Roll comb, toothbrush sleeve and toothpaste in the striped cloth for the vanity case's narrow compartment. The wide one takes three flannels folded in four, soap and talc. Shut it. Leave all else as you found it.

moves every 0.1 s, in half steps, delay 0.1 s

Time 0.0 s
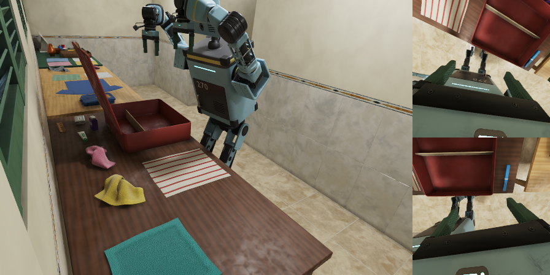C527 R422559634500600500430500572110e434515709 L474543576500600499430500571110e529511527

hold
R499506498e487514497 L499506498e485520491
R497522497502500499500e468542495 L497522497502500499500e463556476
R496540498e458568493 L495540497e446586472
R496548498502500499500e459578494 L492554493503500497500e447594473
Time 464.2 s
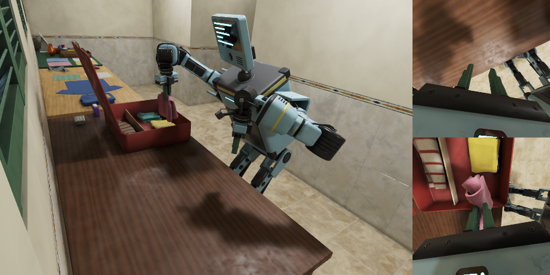C527 R455603564502600507574494567009e460558636 L535617459491600501514500599036e607591432

hold
hold
hold
hold
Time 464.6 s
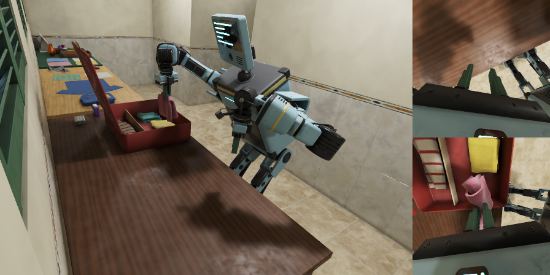C527 R455602564502600506574494567009e460558636 L535617459491600501514500599036e607591432

hold
hold
hold
hold
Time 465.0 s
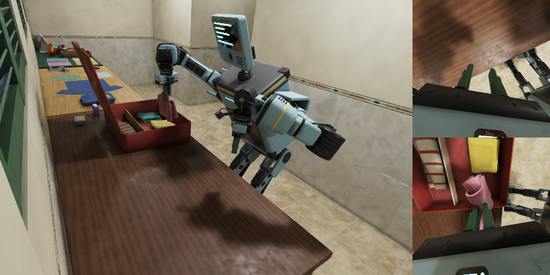C527 R455602564502600506574494567009e460558636 L535617459491600501514500599036e607591432

hold
hold
hold
hold
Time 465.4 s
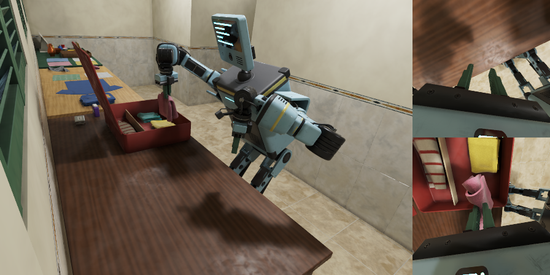C527 R455602564502600506574494567009e460558636 L535617459491600501514500599036e607591432

hold
hold
hold
hold
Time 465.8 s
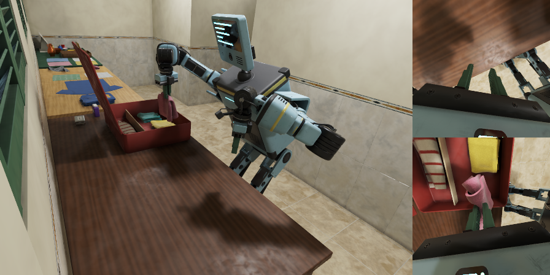C527 R455602564502600506574494567009e460558636 L535617459491600501514500599036e607591432

hold
R505508503502506499500
R512518508500510497500
R519528513500512497500
R521534516502514496500
